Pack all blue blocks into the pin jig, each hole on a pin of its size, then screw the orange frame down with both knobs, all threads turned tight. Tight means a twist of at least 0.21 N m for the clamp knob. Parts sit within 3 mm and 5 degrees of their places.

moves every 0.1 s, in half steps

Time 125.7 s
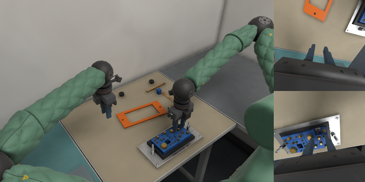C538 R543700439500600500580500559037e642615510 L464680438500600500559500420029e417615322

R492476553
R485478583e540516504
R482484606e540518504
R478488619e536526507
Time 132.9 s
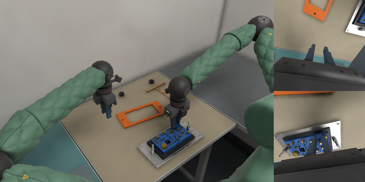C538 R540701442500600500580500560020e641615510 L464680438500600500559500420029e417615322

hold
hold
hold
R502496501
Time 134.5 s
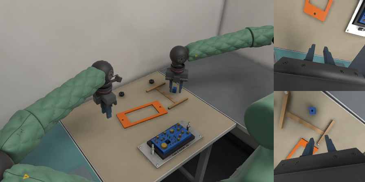C538 R548697503500600500597500477037e672621509 L464680439500600500559500420029e417615322

R514514607502542501500
R512518593502532501500
R508518562503516499500
R504516530
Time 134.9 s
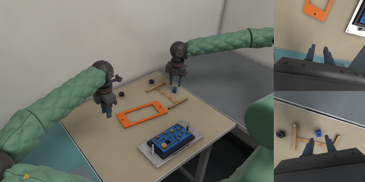C538 R551701521500600500591499458037e675625509 L464680439500600500559500420029e417615322

R500508509502500501500
hold
hold
hold
hold
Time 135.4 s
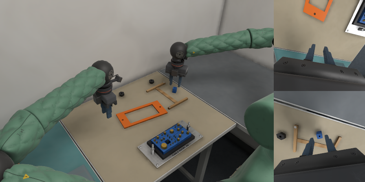C538 R550702522500600500591500458037e675626509 L464680439500600500559500420029e417615322

hold
R499496497
hold
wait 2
R501514498
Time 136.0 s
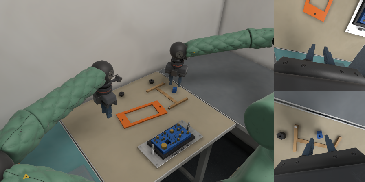C538 R550702521500600500591500458037e675626510 L464680439500600500559500420029e417615322

R501530498
R501530498e486510507
R501518498
R501506498
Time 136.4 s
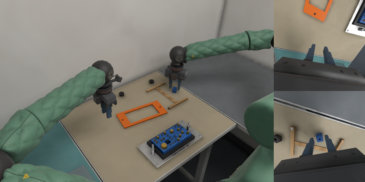C538 R550708522500600500591500458037e674627510 L464680439500600500559500420029e417615322

hold
hold
R501496498500500500463
hold
hold
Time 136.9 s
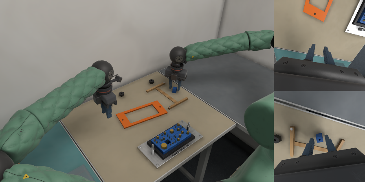C538 R550709521500600500591500458037e674628510 L464680439500600500559500420029e417615322

hold
hold
hold
R499494497
R499482493
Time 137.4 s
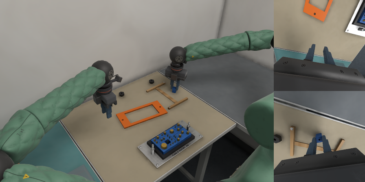C538 R550709521500600500591500458020e674628510 L464680439500600500559500420029e417615322

R496466483500498500500
R490450452500490500500
R486442417500480500500e477472497
R480446391500470500500e469468497
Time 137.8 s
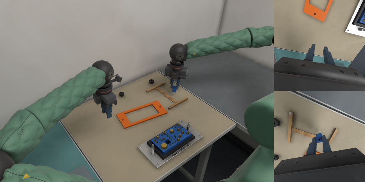C538 R548698509500600501595500468020e673623509 L464680439500600500559500420029e417615322

R476458376500462500500e456472500
R474470366498454499500e446476503
R473474363498452499500e439478504
R474480366498452499500e432480505
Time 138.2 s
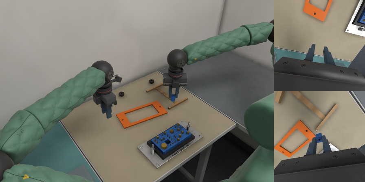C538 R542692480500600501600500502020e664616509 L464680438500600500559500420029e417615322

R475486367500450500500e424480504
R474490364500450500500e413484503
R473494362498450499500e405484502
R474496364497454501500e399482495
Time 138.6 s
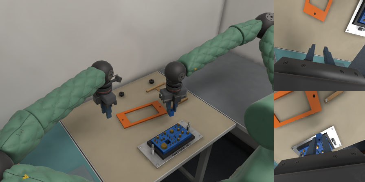C538 R536690451500600501592499539020e647610509 L464680438500600500559500420029e417615322

R475500367497458501500e393482490
R477506374498466499500e389486489
R477510387500474500500e391490485
R485512419499486502500e422500490
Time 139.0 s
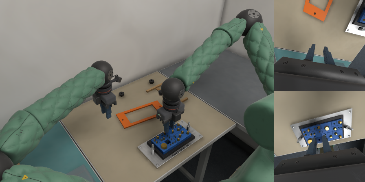C538 R530692425500600501581499559020e624605505 L464680438500600500559500420029e417615322

R494512454e454508495
R499508482497500501500
hold
hold
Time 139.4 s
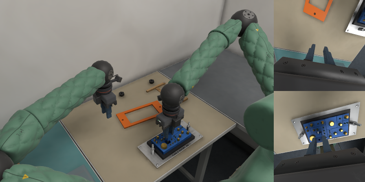C538 R530694421500600500580500560020e618605504 L464680439500600500559500420029e417615322

hold
hold
hold
R504498500
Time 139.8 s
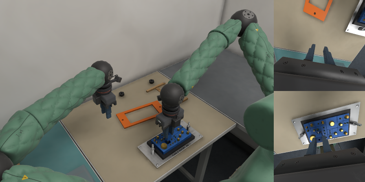C538 R530694421500600500580500560020e618605504 L464680438500600500559500420029e417615322

hold
R504498502
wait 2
R503496499
R503500499
